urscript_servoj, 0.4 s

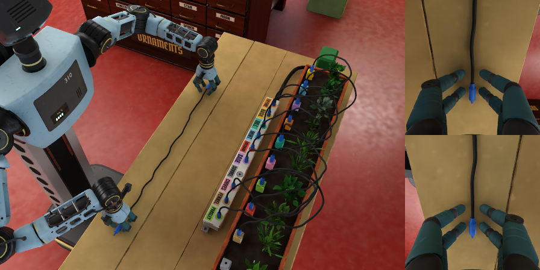R joints 40 51 -63 120 59 -91 60, 371 -175 15, 0 2 -100, 100 2 0, 23, tips 19 -20 131, 19 20 131, -19 19 130, -19 -19 131. L joints -20 68 13 99 69 -84 3, 366 499 15, 1 -2 -100, -100 -1 -1, 23, tips 19 20 131, 19 -20 131, -19 -20 131, -19 20 131. Torso joints 666. Base. Camera 840 -512 1202, -26 53 -81, 90 44 0
servoj([0.7066, 0.8950, -1.0984, 2.1031, 1.0230, -1.5965, 1.0492]) # right
rq_move(202) # right
set_thumb([0.019, -0.020, 0.131]) # right
set_index([0.019, 0.020, 0.131]) # right
set_middle([-0.019, 0.019, 0.130]) # right
set_ring([-0.019, -0.019, 0.131]) # right
servoj([-0.3573, 1.1841, 0.2273, 1.7196, 1.2048, -1.4727, 0.0604]) # left
rq_move(202) # left
set_thumb([0.019, 0.020, 0.131]) # left
set_index([0.019, -0.020, 0.131]) # left
set_middle([-0.019, -0.020, 0.131]) # left
set_ring([-0.019, 0.020, 0.131]) # left
set_torso([0.666])
set_base([0.000, 0.000, 0.0000])

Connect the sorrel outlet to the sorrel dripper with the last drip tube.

servoj([0.7033, 0.8957, -1.0997, 2.0953, 1.0226, -1.5890, 1.0432]) # right
rq_move(223) # right
set_thumb([0.019, -0.016, 0.131]) # right
set_index([0.019, 0.015, 0.131]) # right
set_middle([-0.019, 0.015, 0.131]) # right
set_ring([-0.019, -0.016, 0.131]) # right
servoj([-0.3520, 1.1845, 0.2178, 1.7160, 1.2033, -1.4709, 0.0613]) # left
rq_move(224) # left
set_thumb([0.019, 0.015, 0.131]) # left
set_index([0.019, -0.016, 0.131]) # left
set_middle([-0.019, -0.016, 0.131]) # left
set_ring([-0.019, 0.015, 0.131]) # left
set_torso([0.665])
set_base([0.000, 0.000, 0.0001])
